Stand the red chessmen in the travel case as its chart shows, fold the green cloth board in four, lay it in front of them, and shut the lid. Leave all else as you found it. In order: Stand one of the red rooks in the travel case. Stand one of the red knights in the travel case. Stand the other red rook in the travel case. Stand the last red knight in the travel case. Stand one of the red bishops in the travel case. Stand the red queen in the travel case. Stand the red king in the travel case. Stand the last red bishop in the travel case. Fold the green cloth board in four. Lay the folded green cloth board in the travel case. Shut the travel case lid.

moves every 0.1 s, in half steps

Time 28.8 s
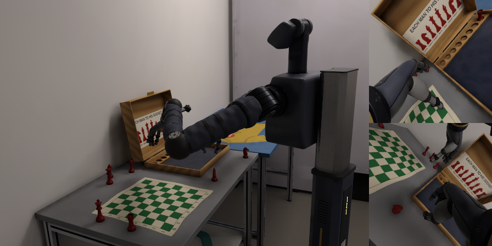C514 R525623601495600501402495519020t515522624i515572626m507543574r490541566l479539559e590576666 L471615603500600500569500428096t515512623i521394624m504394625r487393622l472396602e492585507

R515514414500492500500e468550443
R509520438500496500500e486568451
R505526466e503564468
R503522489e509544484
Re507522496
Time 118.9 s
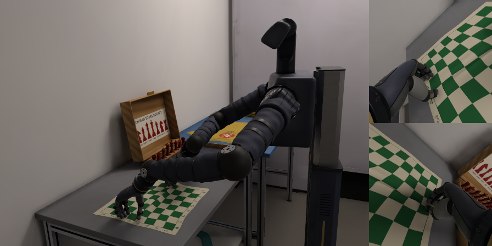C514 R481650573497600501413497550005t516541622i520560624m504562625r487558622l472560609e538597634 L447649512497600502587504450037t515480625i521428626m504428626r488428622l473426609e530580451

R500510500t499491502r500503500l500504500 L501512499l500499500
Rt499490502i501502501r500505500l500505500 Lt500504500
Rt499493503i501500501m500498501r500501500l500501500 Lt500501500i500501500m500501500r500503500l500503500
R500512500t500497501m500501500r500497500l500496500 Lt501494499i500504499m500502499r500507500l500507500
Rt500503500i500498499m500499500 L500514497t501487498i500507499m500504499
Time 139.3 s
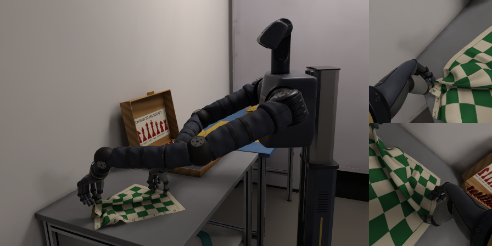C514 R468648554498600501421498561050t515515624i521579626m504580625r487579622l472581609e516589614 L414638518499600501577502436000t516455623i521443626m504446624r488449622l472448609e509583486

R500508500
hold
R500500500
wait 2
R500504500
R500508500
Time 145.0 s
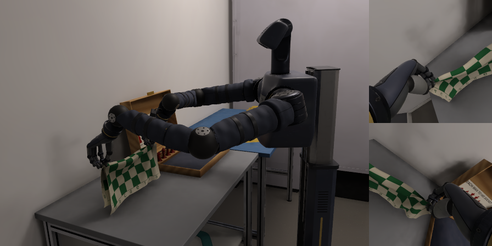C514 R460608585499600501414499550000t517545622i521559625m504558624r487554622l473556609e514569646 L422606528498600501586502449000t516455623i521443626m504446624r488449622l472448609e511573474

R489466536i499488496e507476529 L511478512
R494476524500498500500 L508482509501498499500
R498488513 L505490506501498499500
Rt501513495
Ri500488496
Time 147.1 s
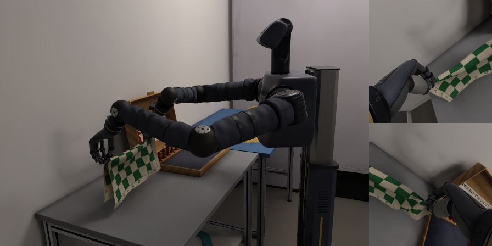C514 R458603590499600501413499549000t517544622i522558626m504556624r487552622l473553609e515565650 L424602530498600501587502451000t516455623i521443626m504446624r488449622l472448609e510571474

R496498493 L499498490 B498500490
R495498491500498500500 L499498487500498500500 B498500487
R492498485500496500500 L500498482499496501500 B498500484
R490500477500496500500 L500500473500496500500 B497500482
R489500472500494500500 L499500466500494500500 B496500481
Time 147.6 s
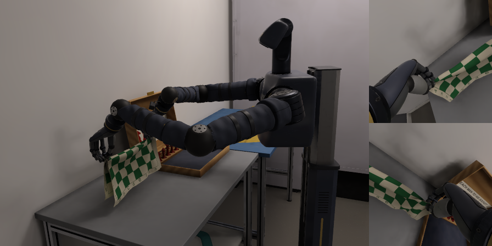C514 R458603594500600501414499551000t517544622i522558626m504556624r487552622l473553609e519565651 L423602534498600501586502449000t516455623i521443626m504446624r488449622l472448609e508571476

R488500468500494500500 L501500459500492500500 B496500479
R487498464499492501500 L503498455500494500500 B497500478
R485498462499492501500 L501500453500494500500 B497500478
R484500461500492500500 L500502452500492500500 B496500478
R485500459500492500500 L503500449500492500500 B496500479
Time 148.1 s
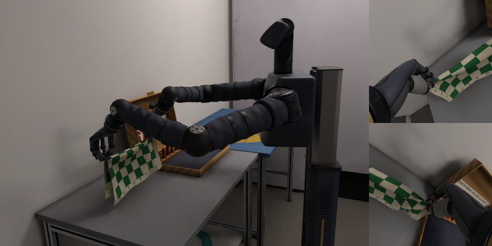C514 R459603596500600501415499552000t517544622i522558626m504556624r487552622l473553609e525565650 L423602537498600501585502447000t516455623i521443626m504446624r488449622l472448609e507572477

R488498460501492501500e489490470 L504498448500492500500 B497500481
R488498460501492501500 L504498451500492500500 B497500483
R488500462500492500500 L501500453499492499500 B497500484
R489500467499494501500 L501500459499492499500e514492474 B498500487
R490500471499494501500 L503500465500494500500 B499500491
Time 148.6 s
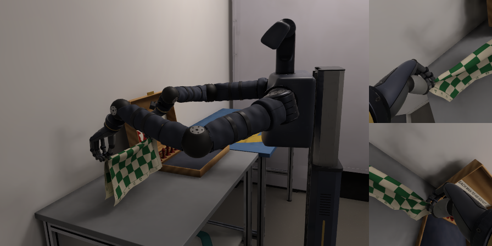C514 R459602595499600501414499551000t517544622i522558626m504556624r487552622l473553609e529563646 L423602535499600501586502448000t516455623i521443626m504446624r488449622l472448609e507571475

R493500474 L503500468500496500500 B499500494
R496500477500496500500 L503500473500496500500
R497500484500496500500 L504498480
R498500489 L502498485500498500500
R499500493 L502500490500498500500
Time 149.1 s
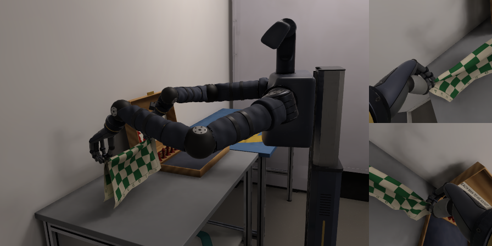C514 R458602591499600501413499549000t517544622i522558626m504556624r487552622l473553609e529563643 L424602531498600501587502450000t516455623i521443626m504446624r488449622l472448609e508571471

hold
hold
hold
hold
hold
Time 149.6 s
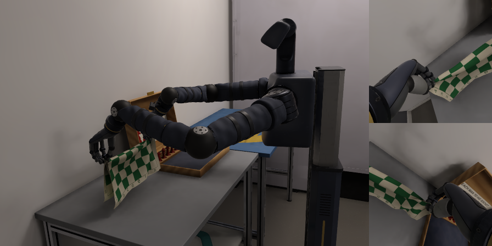C514 R458603591499600501413499549000t517544622i522558626m504556624r487552622l473553609e529563642 L424602530498600501587502451000t516455623i521443626m504446624r488449622l472448609e509571471

hold
hold
hold
R509510495 L509510495
R519522488 L520522490
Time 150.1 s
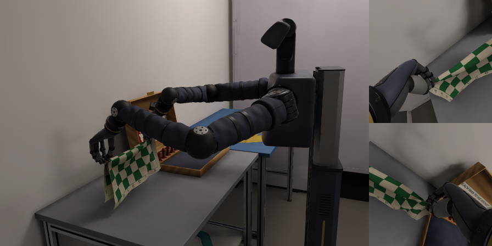C514 R458603590499600501413499549000t517544622i522558626m504556624r487552622l473553609e529564642 L425603530498600501587502451000t516455623i521443626m504446624r488449622l472448609e509572470

R532536482 L534538481
R542546476 L544550474
R550552472 L553554469
R553552469 L554552468
R556550469e504528496 L557550468
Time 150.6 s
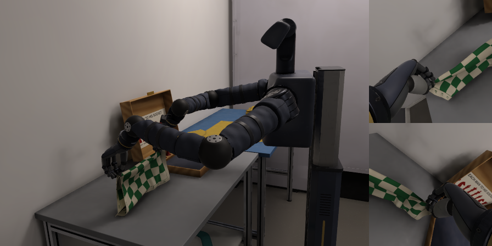C514 R469614584499600501413499549000t517544622i522558626m504556624r487552622l473553609e530572643 L435614524498600501587502451000t516455623i521443626m504446624r488449622l472448609e520575458

R559546467 L561548467
R559544467 L562544464
R560544465 L562542464
R559544467500500500500 L563544465
R559544467e504528480 L563544465
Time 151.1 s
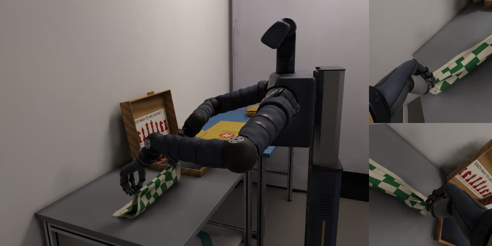C514 R486628575499600501413499549000t517544622i522558626m504556624r487552622l473553609e532581640 L454628513498600501587502451000t516455623i521443626m504446624r488449622l472448609e534572446

R560544465e504528478 L562542464
R560544465e506532473 L563542463
R560542465e507534472 L564544464
R559542467e510536472 L560542465
R554540471e519550473 L557540468
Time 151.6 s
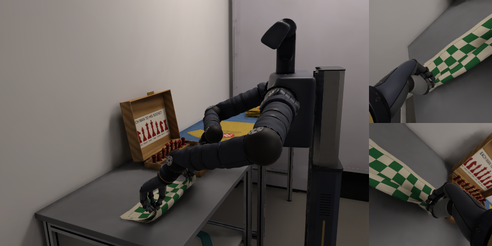C514 R502640565499600501413499549000t517544622i522558626m504556624r487552622l473553609e534590633 L471640504498600501587502451000t516455623i521443626m504446624r488449622l472448609e546564438

R548536473e524554473 L551536470
R537528478e523548477 L541528477
R526518485501500501500e521540484 L528520486i499513495
R513510494t500507497i499493497m500501500r500505500l499505500e513524491 L513510494t500493496i499507496m500499499r499496500l500495500
Rt499491501i499503499m500509501r500513500l499510500 Lt499509501i499496499m500491501r499486501l499488501
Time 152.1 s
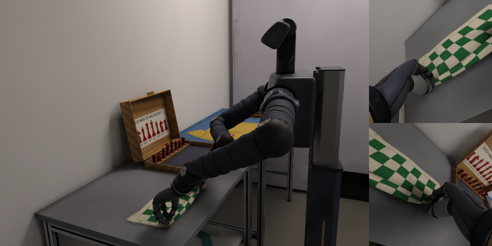C514 R511646560498600501413498549000t517544622i522558626m504556624r487552622l473554609e539601628 L480647498498600501587502451000t516455623i521443626m504446624r488449622l472448609e551559436

Rt498481502i499511500m500513501r500518501l499515500 L500500500t499520502i500489500m500488501r500483500l499483500
Rt499479502i500512500m500513501r500512500l501514500 Lt499522502i500487500m500486501r501488500l500488500
Rt499486501i500509500m500507500r500507499l501509500 Lt500514501i500491500m500492500r500492499l501493499
Rt500495500m500502500 Ll501495500
Lt500501500
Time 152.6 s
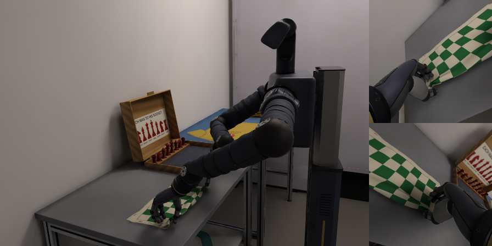C514 R511647560498600501413498549032t515523624i521570625m504570625r487570621l473572609e539601628 L480647498498600501587502451031t515476624i521430625m504430625r487430622l472430609e551559436

R501498499499500499500 L501498499499500499500r500499500
R510498494496500493500 L510498494496500493500
R522496489492500488500 L520494490494500487500
R525488486490500485500 L525488486491500484500
R523480487491500484500t500496500i500504500m500505500r500505500l500505500 L525480486490500485500t500505500i500495500m500495500r500495500l500495500
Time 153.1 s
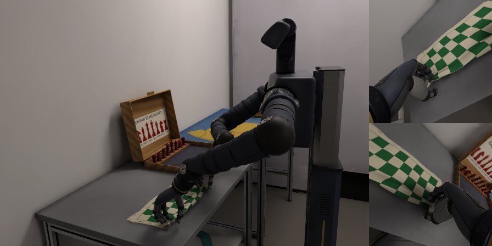C514 R515646558504600497413505549032t515523624i521570625m504570625r487570621l473572609e540603627 L483646496505600498587495451032t515477624i521430625m504430625r487430621l472428610e552557436

R513460491495498491500t500490500i500510500m500511500r500510500l500510500e483472499 L516460494495502491500t500510500i500490500m500490500r500490500l500490500
R499442496499494499500e463436504 L507444502499506496500
R481442493499474501500l500506500e459422515 L505446514503526500500
R465456488500452503500m500501500e470432527 L508460525504548502500r500498500
R451474484498444504500 L511474536504558502500
